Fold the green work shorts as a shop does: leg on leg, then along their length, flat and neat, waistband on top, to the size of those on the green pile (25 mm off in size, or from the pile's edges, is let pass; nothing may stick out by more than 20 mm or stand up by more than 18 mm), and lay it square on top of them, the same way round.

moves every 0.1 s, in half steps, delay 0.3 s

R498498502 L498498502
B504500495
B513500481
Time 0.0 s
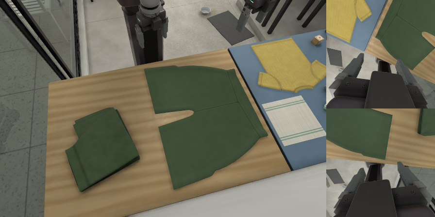C563 R485642398499600500414500450094e471520420 L582634410500600501414500449094e559525451

B525499464
B535498450
B541498442
B543498439
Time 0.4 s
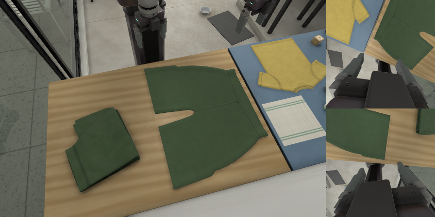C563 R482642395500600500411500455094e470520416 L580633401500600500411500454094e559525442

B540498442
B532498452
B522499467
B511500484
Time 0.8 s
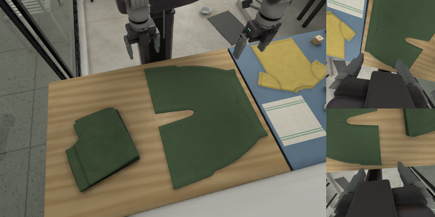C563 R474642378499600501404500472094e465520404 L571635366500600502404500471094e558526413

hold
hold
hold
hold
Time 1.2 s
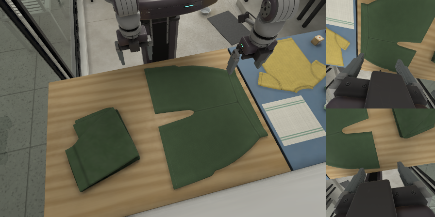C563 R470642374500600501403500478094e463519401 L566634356500600501403501477094e556525403

hold
R500500498
hold
hold
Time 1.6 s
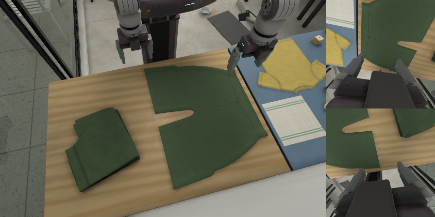C563 R470642374500600501403500478094e463520400 L566634356500600501403500477094e556526403

hold
hold
B506501500
B519503500
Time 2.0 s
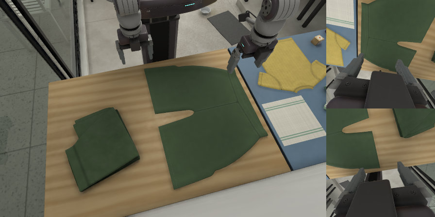C563 R470642375500600500403500478094e463520400 L566634357500600501403500477094e556525403

B533505500
B543506500
B546507500
B543506500
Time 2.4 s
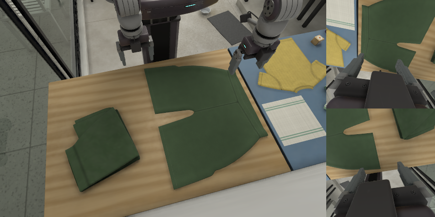C563 R472642369500600500403500478094e466520393 L568633351500600500403500477094e559525396

B533505500
B518503500
hold
hold
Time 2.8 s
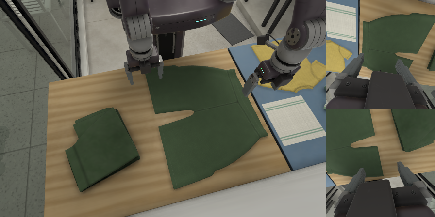C563 R480643348499600501403500478094e473520375 L577635330500600502403500477094e566525379

hold
hold
hold
hold
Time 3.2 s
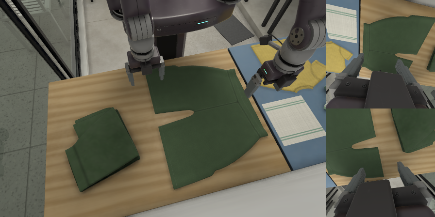C563 R480642351500600500403500478094e473519375 L576633333500600501403500477094e566525378

hold
hold
hold
hold
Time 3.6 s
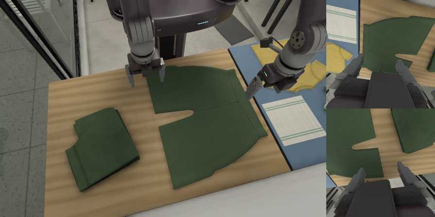C563 R480642348499600501403500478094e474520374 L576634330500600501403500477094e567525377

R500504500 L500504500
R500514500e500516498 L500514500e500516498
R500528500e500530502 L500528500e500532500
R500540502e500542500 L500540502e500542500
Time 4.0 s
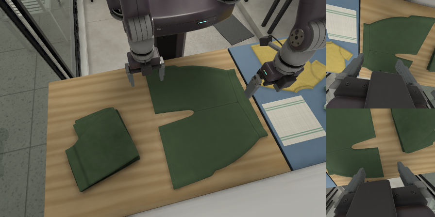C563 R480643349500600501403500478094e474520374 L576635331500600501403500477094e567526377

R500550504e502548492 L500550504e502546496
R498550502e502548492 L498548504e502546494
R498540502e500540498 L498540502e500540498
R500534502e500536502 L500534502e500538500
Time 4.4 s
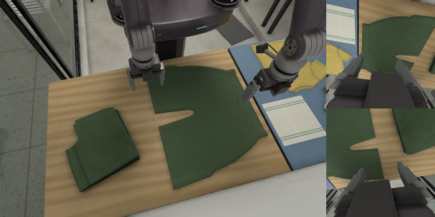C563 R480652349500600501403500478094e474529373 L576644331500600501403500477094e567534377

R500534502e500538502 L500534502e500538502
R500536502e500538502 L500536502e500540500
R500536502e500538500 L500536502e500540500
R500530502e498534506 L500530502e498536504
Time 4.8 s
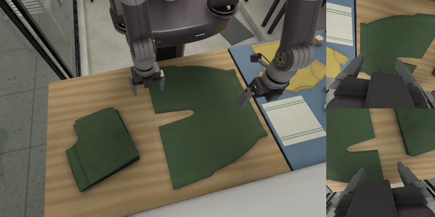C563 R480662349500600501403500478094e474538373 L576654331500600501403500477094e567543377

R498516502e497522510 L498516502e498524506
hold
hold
R500500502
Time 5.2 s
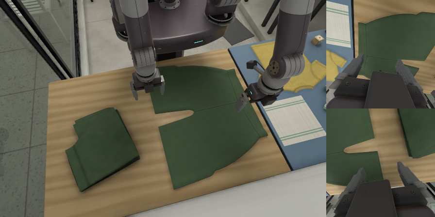C563 R480667349500600501403500478094e474545375 L576659331500600501403500477094e567550378

hold
hold
R502500496 L502500502
R507500488498500500496 L506500500500500500496
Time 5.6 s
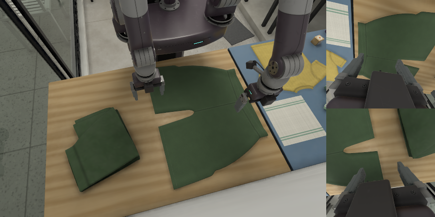C563 R480667349500600501403500478094e474545374 L576659331500600501403500477094e567550377

R513500475 L512504495
R516500465498500498497 L518506491500500500497
R520500455 L521508489
R523502447496500500495 L524510491500500500495
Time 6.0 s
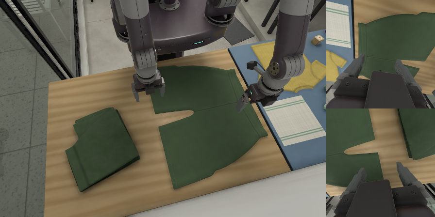C563 R482667346499600500403499478090e475545373 L578659330500600501403500477090e567551377

R527506439 L525514489
R531510432494500498495 L529518487498500500495
R532512428 L531522484
R530514426494498498495 L529524485498500498495
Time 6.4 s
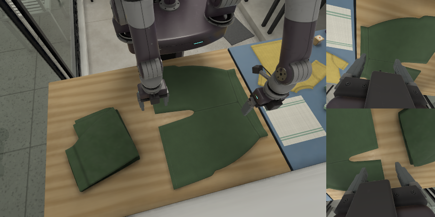C563 R488669331500600498402499478077e477549366 L584663327500600501403500477077e571554374

R530518426494498496500 L529526487
R531520430494500496495 L527528489500500500495
R529520432494500498500 L525530489
R529522434494500498495 L523530489498500498495
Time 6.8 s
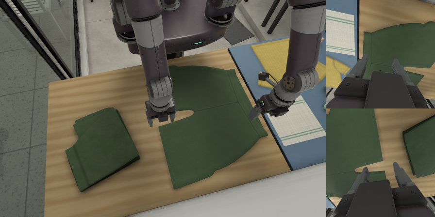C563 R494672317501600495403500477072e481556357 L590668324500600501403500477072e575560370

R527524433492500498500 L522532491
R525526435492500498495 L522534491498500500495
R527526437494500498500 L522536491
R527528439494500498500 L520536493
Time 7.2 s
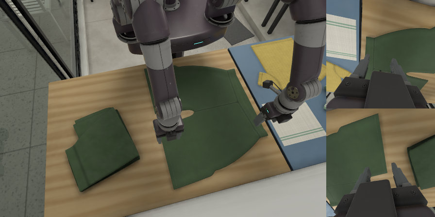C563 R500678302502600491403500477062e485566349 L595675321500600501403500477062e579567366

R525530441494500498500 L518536493
R523530441494500498500 L516538493
R521536443494500498500 L514542495
R521544445496500498497 L512544495500500498497
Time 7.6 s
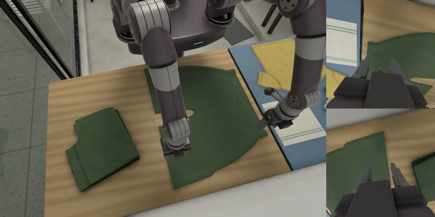C563 R506684287502599488403500477057e488578341 L600684319499600500403499477057e583574363

R520546451496500498497 L512546495500500498497
R518546457 L510544498
R514542465496500498500 L506538500
R511534473 L504532500
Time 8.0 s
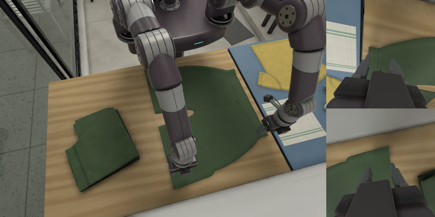C563 R512695274503599486403500477054e491594335 L603696317500600501403500477054e585584360

R507526478496500498500 L504524500
R505520484 L502518500
R504512492 L500510502
R500504498 L500502502
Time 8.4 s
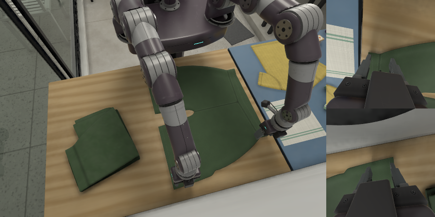C563 R514702268503599484403500477054e492608333 L605702317500600501403500477054e587591358

hold
hold
L498498502
hold
hold
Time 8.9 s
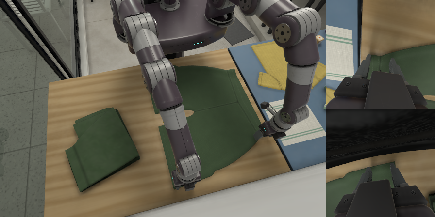C563 R514704266504599483403500477054e492612333 L605704317500600500403500477054e587592358

R498496504 L498496502
hold
R496496504
L498498502
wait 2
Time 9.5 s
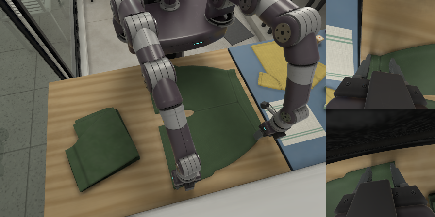C563 R514704267504599483403500477054e492611333 L605704317500600500403500477054e587592358

R498502502 L498502504
R496506502 L496506506
R496506502498498500500 L496508506
R496508504 L498508504
R496508504 L498508504
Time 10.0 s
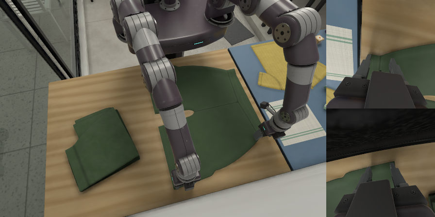C563 R514705267504599483403500477054e492612333 L605705317500600500403500477054e587592358

R496508502 L498508504
R496508502 L498510502
R498508502500500498500 L498510502
R498504502 L498506504
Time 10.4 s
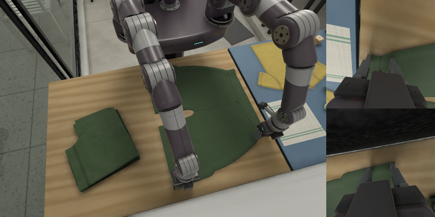C563 R513707267504598483403500477054e492613333 L604707318500600500403500477054e587594358

R498502502 L498504502
R498504504 L500504502
R498504504 L500504502
R498504502 L498502502
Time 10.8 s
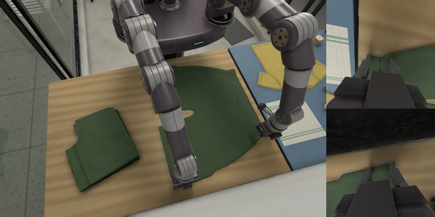C563 R513709267504598483403500477054e491614333 L604709318500600500403500477054e587596357

R498502502 L498504502
R498504502 L498504502
R498498502 L498498502
hold
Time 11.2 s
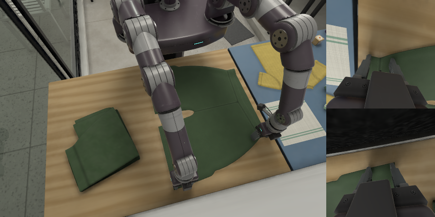C563 R513710267504598483403500477054e491616333 L604710318500600500403500477054e587597357

hold
hold
hold
hold
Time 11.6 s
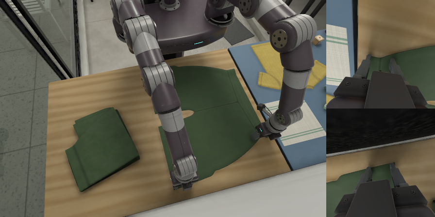C563 R513710267504598483403500477054e491616333 L604710318500600500403500477054e587597357

hold
R500500502
R500502502 L498502500
R498504502
L500502502
hold
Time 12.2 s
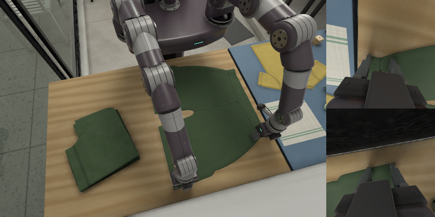C563 R513710267504598483403500477054e491616333 L604710318500600500403500477054e587597357

R500504502 L498504502
hold
R498504502
hold
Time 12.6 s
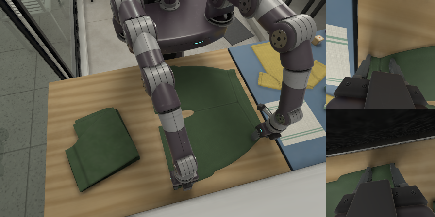C563 R513710267504598483403500477054e491617333 L604710318500600500403500477054e587597357

hold
R500504502500500500495 L498504500498500502495
R502504502 L496504500
R504504504500500498490 L494504500500500500490
R506504504 L492504500
R506506504500500500495 L490504501500500502495
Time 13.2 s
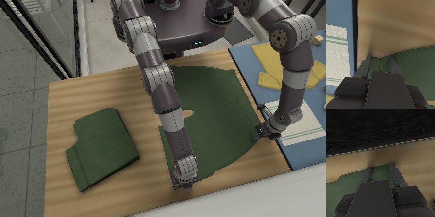C563 R513710267504598483403500477049e492618333 L604710318500600499403500477049e587597357

R506506506 L490504501
R506504506500500498495 L490504501500500500494
R504504506 L490504501
R504506506502500500494 L490504501500500502495
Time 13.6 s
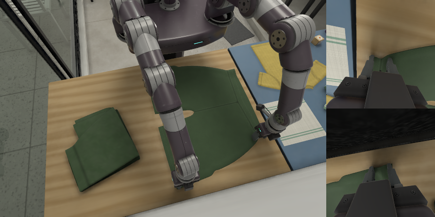C563 R515710267504598482403499477038e492618333 L603710318500600500403500477038e586597357

R506506506 L490504501
R506504506500500498494 L492504500500500500494
R504504506 L492504500
R504506504500500500494 L490504501500500502494
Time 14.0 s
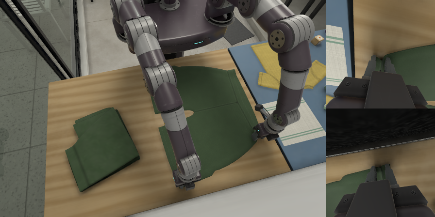C563 R516710267504598483403499477027e493618333 L602710317500600500403500477027e586597357

R506504504 L490504501
R506504506502500498494 L492504500498500500494
R506506506 L492504500
R504504506500500500497 L490504501500500502496
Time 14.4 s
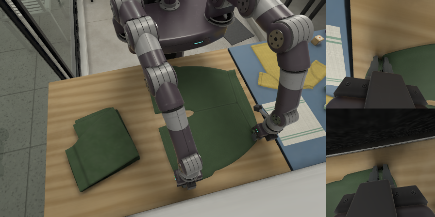C563 R517710267504598482403499477016e494618334 L600710317500600500403500478016e585597356

R506504506 L490504501
R504506504 L492504500500500500495
R502506504 L494504500500500500495
hold
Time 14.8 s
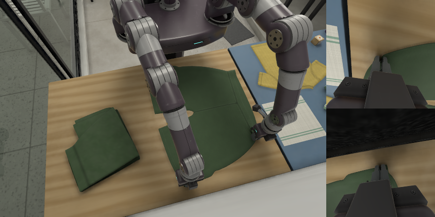C563 R519710268504598483403500477005e494619334 L599710317500600500403500478009e584596356

L498502500
hold
L498504500
R498504504
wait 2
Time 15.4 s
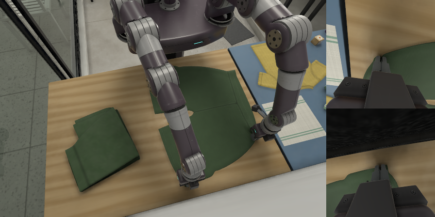C563 R519710268504598483403500476005e495619334 L599710317500600500403500478005e584596356

R500506504
hold
R498506504
hold
hold
hold
L498502500
hold
L498504500
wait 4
R498504504
hold
R498506504
hold
L498502500
hold
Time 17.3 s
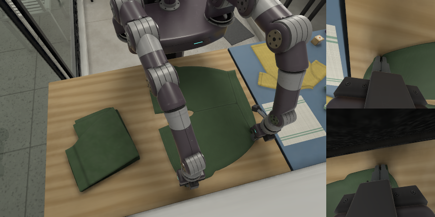C563 R519710268504598483403500477005e495619334 L599710317500600500403500478005e584596356

L498504500
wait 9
L498502500
hold
L498504500
hold
hold
hold
hold
hold
hold
hold
hold
L498502500
hold
L498504500
hold
hold
hold
hold
hold
hold
R498500504 L498500500498498500500
R498492506502502498500 L498496502
R496480508 L496488502
R496468508 L496480504
R497462510498500500500 L496476506
R497460512 L498476508498500500500
R495460512 L498476508
